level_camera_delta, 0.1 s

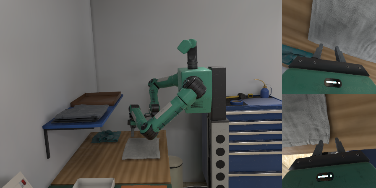R 89 703 2046, -1 99 -10, 7 10 99, 42. L -104 672 1969, -13 99 7, 8 8 -99, 42. Base. Camera 753, -1 18 98, 100 5 0

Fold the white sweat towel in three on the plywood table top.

R501503496505500500500 L489513539496508500500 B500500500
